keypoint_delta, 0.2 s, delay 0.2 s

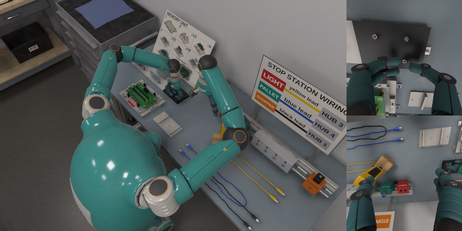R 100 946 770, 0 100 0, -61 0 79, 126, tips 0 -75 146, 12 74 147, -12 74 147. L -39 1182 1020, 0 100 0, 66 0 -75, 16, tips 0 17 129, 12 -16 131, -12 -16 130. Base. Camera 1206, -3 80 60, 100 4 0

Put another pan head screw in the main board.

L499508500497501504503501497t500500500i500500500m500500500
